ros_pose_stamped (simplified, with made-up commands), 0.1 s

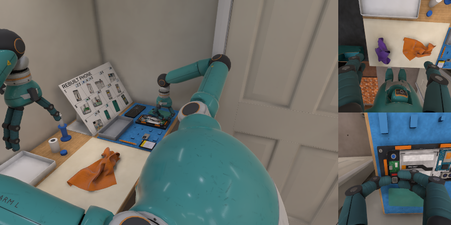R 326 -566 28, 0 0 -100, 100 1 0, 11, tips 0 -14 130, 12 14 131, -12 14 131. L 481 45 313, 0 0 -100, 0 -100 0, 126, tips 0 75 145, 12 -74 147, -12 -74 147. Base. Camera -37 379 664, 29 -81 -50, -94 -34 2
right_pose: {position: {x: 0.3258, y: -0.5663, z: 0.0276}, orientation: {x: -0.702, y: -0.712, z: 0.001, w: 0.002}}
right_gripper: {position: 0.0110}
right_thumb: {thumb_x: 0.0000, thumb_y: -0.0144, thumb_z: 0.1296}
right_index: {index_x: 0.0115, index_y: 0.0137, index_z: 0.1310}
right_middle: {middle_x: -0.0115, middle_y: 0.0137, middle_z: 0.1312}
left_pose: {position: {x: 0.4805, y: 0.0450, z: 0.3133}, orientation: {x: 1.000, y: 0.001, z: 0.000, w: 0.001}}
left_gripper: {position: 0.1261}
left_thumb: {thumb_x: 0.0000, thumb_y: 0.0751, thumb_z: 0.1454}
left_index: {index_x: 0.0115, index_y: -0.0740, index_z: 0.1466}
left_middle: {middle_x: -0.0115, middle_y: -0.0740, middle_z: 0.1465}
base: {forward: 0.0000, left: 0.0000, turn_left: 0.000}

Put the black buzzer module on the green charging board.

right_pose: {position: {x: 0.3256, y: -0.5655, z: 0.0267}, orientation: {x: -0.704, y: -0.710, z: 0.001, w: 0.002}}
right_gripper: {position: 0.0000}
right_thumb: {thumb_x: 0.0000, thumb_y: -0.0121, thumb_z: 0.1284}
right_index: {index_x: 0.0115, index_y: 0.0116, index_z: 0.1300}
right_middle: {middle_x: -0.0115, middle_y: 0.0123, middle_z: 0.1302}
left_pose: {position: {x: 0.4805, y: 0.0449, z: 0.3133}, orientation: {x: 1.000, y: 0.001, z: 0.000, w: 0.001}}
base: {forward: -0.0001, left: 0.0001, turn_left: 0.000}
